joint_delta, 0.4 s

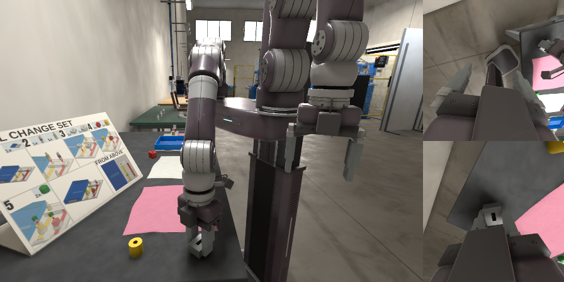R joints -57 67 27 47 0 38 35, 330 235 858, 0 1 -100, 38 -93 -1, 36. L joints 66 6 16 146 1 12 -27, 142 375 1069, 1 1 -100, 64 -77 0, 94. Torso joints 834. Base. Camera 501 594 1236, -47 -83 -29, -87 49 1

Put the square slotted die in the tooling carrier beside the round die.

R554311633687499371486464 B500500500
